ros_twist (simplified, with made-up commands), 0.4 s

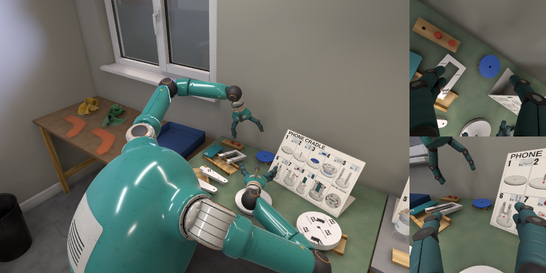R 526 29 99, 76 63 -12, 64 -77 1, 126, tips 0 -75 146, 12 74 147, -12 74 147. L 629 218 157, 36 -7 -93, 66 -69 31, 117, tips 0 68 145, 12 -66 147, -12 -67 146. Base. Camera -197 -643 855, 47 71 -52, 83 -56 -2

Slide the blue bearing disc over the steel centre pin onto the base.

right_twist: {linear: {x: 0.000, y: 0.000, z: 0.000}, angular: {x: 0.00, y: 0.00, z: 0.00}}
right_gripper: {position: 0.126}
right_thumb: {thumb_x: 0.000, thumb_y: 0.000, thumb_z: 0.000}
right_index: {index_x: 0.000, index_y: 0.000, index_z: 0.000}
right_middle: {middle_x: 0.000, middle_y: 0.000, middle_z: 0.000}
left_twist: {linear: {x: 0.098, y: -0.077, z: -0.080}, angular: {x: -0.07, y: 0.49, z: 0.66}}
left_gripper: {position: 0.117}
left_thumb: {thumb_x: 0.000, thumb_y: 0.000, thumb_z: 0.000}
left_index: {index_x: 0.000, index_y: 0.000, index_z: 0.000}
left_middle: {middle_x: 0.000, middle_y: 0.000, middle_z: 0.000}
cmd_vel: {linear: {x: 0.000, y: 0.000}, angular: {z: 0.000}}
